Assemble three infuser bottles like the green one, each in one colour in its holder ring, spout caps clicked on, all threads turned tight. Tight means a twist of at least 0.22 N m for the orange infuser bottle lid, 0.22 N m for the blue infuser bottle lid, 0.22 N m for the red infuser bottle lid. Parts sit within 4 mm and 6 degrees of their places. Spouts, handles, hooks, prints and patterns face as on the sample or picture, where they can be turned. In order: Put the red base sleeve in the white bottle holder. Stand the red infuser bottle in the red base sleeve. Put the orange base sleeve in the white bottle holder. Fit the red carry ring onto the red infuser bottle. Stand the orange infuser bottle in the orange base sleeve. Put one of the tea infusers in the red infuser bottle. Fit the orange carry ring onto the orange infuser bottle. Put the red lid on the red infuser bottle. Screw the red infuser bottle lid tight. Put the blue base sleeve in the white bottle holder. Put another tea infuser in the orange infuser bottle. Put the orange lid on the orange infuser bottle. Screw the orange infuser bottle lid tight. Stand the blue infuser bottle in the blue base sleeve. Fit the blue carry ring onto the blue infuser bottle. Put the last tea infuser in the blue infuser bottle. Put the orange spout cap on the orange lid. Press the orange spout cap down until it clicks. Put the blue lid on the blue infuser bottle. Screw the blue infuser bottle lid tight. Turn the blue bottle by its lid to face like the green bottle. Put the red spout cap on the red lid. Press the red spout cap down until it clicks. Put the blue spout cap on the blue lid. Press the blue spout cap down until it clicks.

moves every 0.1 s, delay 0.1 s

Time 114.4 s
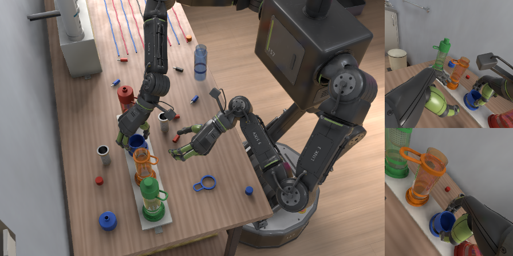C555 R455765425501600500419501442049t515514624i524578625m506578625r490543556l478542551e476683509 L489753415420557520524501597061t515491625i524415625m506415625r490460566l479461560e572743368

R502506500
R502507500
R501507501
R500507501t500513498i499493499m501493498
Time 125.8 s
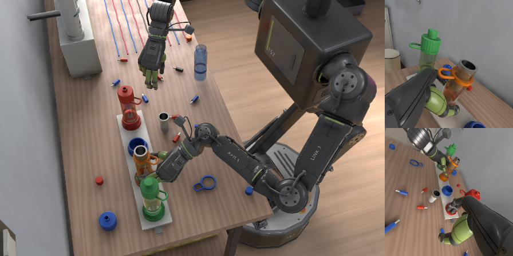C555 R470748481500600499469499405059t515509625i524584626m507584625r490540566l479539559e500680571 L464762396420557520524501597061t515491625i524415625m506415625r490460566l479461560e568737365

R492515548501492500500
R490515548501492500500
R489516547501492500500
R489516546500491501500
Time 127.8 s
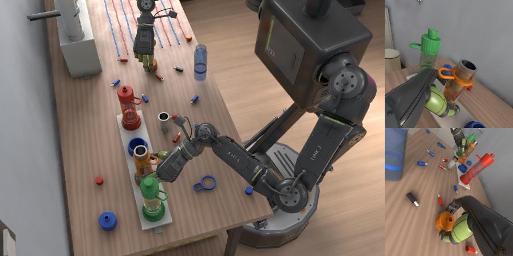C555 R459772523501600499494499400049t515516625i523580626m507579625r490540566l479539559e513689581 L464762396420557520524501597061t515491625i524415625m506415625r490460566l479461560e568737365

Ri500495500m500495500
Rt500500499i500499500m500499500
Rt501507499i500497500m500497499r500500499l500500499
Rt501515498i500495499m499495498r500500497l501500497
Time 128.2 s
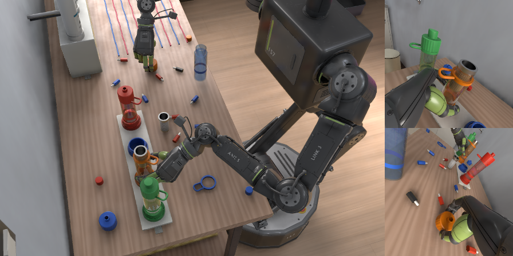C555 R459773523501600499493499400046t515516624i524577626m507576626r490540567l479539560e512689581 L464762396420557520524500597061t515491625i524415625m506415625r490460566l479461560e568737365

Rt501519497i499492499m499492498
R502499499t501517497r500500497l501501497
Rt501518497i499490499m500491498r500500497l501500497
R501494499t501522495i499488498m500489497r500500497 Lt500497500i500505500m500505500
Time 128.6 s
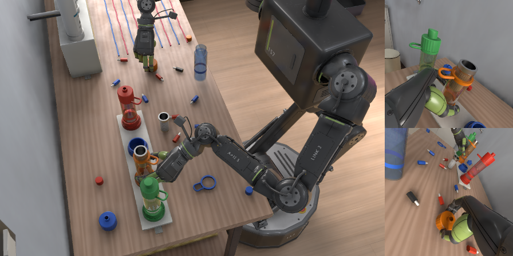C555 R459773523501600499493499400042t515519624i523577626m506576625r490540563l479540556e512689581 L464762396420557520524500597061t515491625i524415625m506415625r490460566l479461560e568737365

R500486499500499500500t501523495m500488497r500500497l500500498 L501498499
R501476492500498500500t502524494i499487497r500500497l500500498 Li500505500m500505500
R502469481500496500500l500500498 Lt500497500i500505500m500505500
R502465470500494500500i499488498r500501497l500501498 L502498500i500505500m500505500
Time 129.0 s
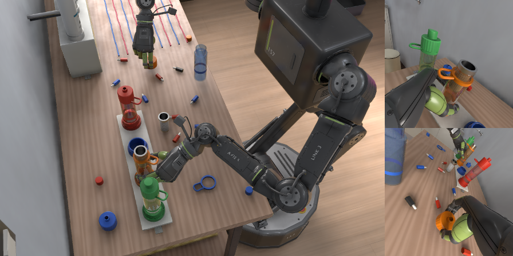C555 R459766521501600499496499400042t515518624i524576625m506575625r491540559l479539554e514689582 L464762396420557520524501597054t515489625i524420625m506420626r490460566l479461560e568737365

R502463463500493500500 L501497499t500496500i500505500m500505500
R502464459500492500500 Lt500496500i500505500m500505500
R502466457500492500500 Lt500496500i500505500m500506500
R503468456500493500500m500488497r499501499l500501499 Lt500500499i500505500m500501500
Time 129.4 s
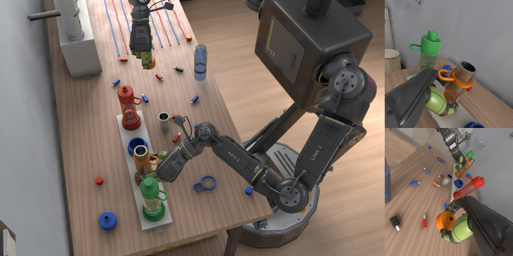C555 R460751505501600499507499400042t515519624i524576625m506575625r491541557l479541552e508686579 L464761396420557520524500597045t515486625i524426626m506425626r490460566l479461560e568737365

R503469454500493500500 Lt500495499i499502500m500502499
R503471453499492500500 Lt501485498i499505499m500506498r500500497l500500498
R503473453499492500500t501523495r500502499 Lt502476496i499509498m500511497
R503474452500492500500 Lt502476495i499511497m500512496r500500497l501500497
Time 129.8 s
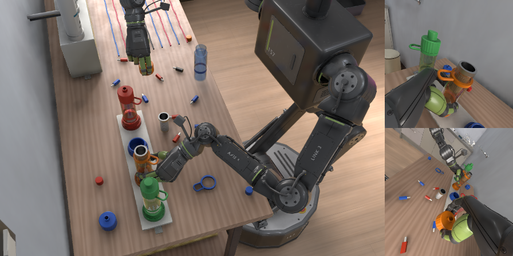C555 R461738485501600499519499402042t515519624i524576626m506575625r490541556l478541551e497681569 L464761396420557520524501597043t515484624i524427626m506426626r490460565l478460559e568737365

R503476450500493500500 Lt502475495i499513497m500514496r500500497
R503478449500493500500 Lr500500497l501499498
R503480449500492500500e478487457 Lr500500497l501500498
R503483449499492501500e481488456 Lr500500497l500500498
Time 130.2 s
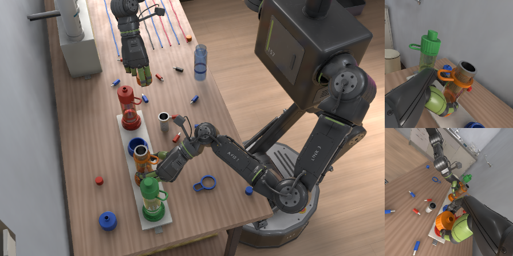C555 R461729463501600500530500405042t515519624i524576626m506575625r490543556l478541551e486676553 L464761396420557520524501597041t515484624i524428625m506427625r490460561l479460556e568737365

R503485448499493501500e483491452
R503487448500493500500e486494450 Lr500499497l500500498
R503489447500492500500e489496447
R503492446499492500500e492499444 Ll500499498
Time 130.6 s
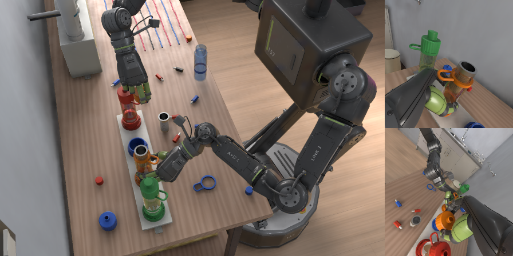C555 R462723440502600500541499409042t515519624i524576626m506575625r490543556l478541551e479672532 L464761396420557520524501597041t515484624i524428625m506427625r490460558l479460553e568737365

R503495446499493501500
R503499447500493501500 Lr499499499
R503502447500492501500
R503506451500493500500e511510439 Lr500499499l500499499
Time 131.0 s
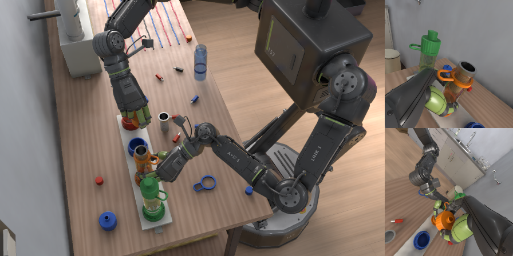C555 R463722416502600500552499414042t515519624i524576626m506575625r490543556l478541551e477672506 L464761396420557520524500597041t515484624i524428625m506427625r490459557l478459552e568737365

R503508459499494500500
R502509470499496501500
R501510482500497501500 Lr499498499
R501507492
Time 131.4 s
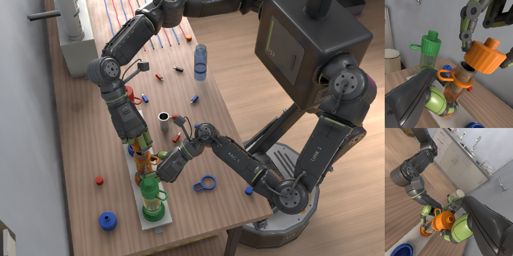C555 R464726399503600500559498419042t515519624i524576626m506575625r490543556l478541551e482677483 L464761396420557520524500597041t515484625i524428625m506427625r490458556l478458551e568737365

R501503498
hold
R501499502499500500500
hold
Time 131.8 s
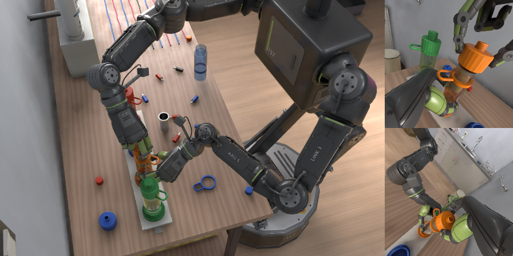C555 R464728398502600500559498420042t515519624i524576626m506575625r490543556l478541551e484679479 L464761396420557520524500597041t515484625i524428625m506427625r490457556l478458551e568737365

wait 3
L501499502
hold
L500499502
hold
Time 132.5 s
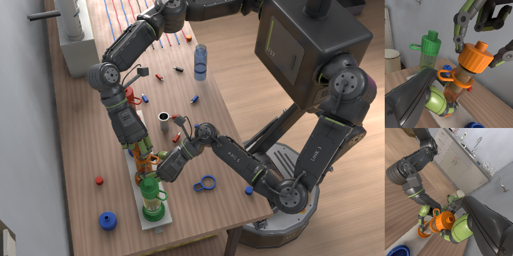C555 R464728398502600499559498420042t515519624i524576626m506575625r490543556l478541551e484679479 L464761396420557520524500597041t515484625i524428625m506427625r490457556l478458551e568737365

hold
hold
R501500502500500501500
R501502502499500501500
R501502502499500501500
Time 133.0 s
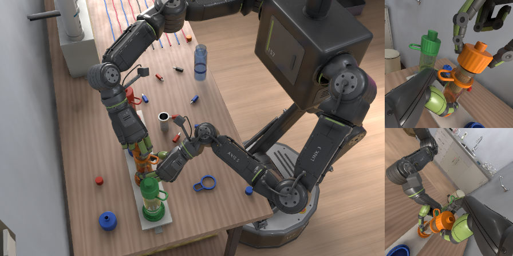C555 R464728398502600499559498420042t515519624i524576626m506575625r490543556l478541551e484679480 L464761396420557520524500597041t515484625i524428625m506427625r490457556l478458551e568737365

R502502502
R501502502
R501503502
R501503501
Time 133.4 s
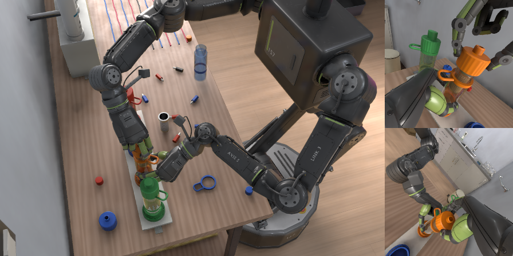C555 R464730398501600498559498420042t515519624i524576626m506575625r490543556l478541551e483680481 L464761396420557520524500597041t515484624i524428625m506427625r490457556l478458551e568737365

R501503501
R501503501
R501504502t502524494i498487497
R501504502
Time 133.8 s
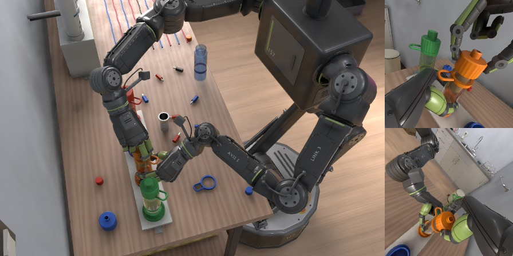C555 R464732398501600498559498420042t515519624i524576625m506575625r490543556l478541551e483681481 L464761396420557520524500597041t515484624i524428625m506427625r490457556l478458551e568737365

R501506502
R501508501 L501499501
R501499501
L500499501
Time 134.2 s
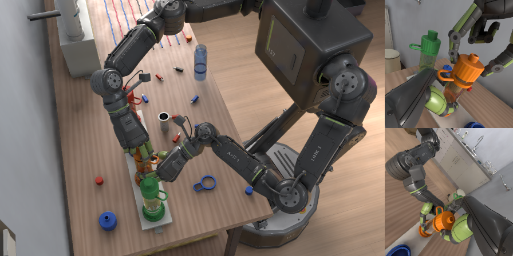C555 R464734398501600499559498420042t515519624i523576625m506575625r490543556l478541551e483682481 L464761396420557520524501597041t515484624i524428625m506427625r490457556l478458551e568737365

hold
hold
hold
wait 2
R502499503498500501500
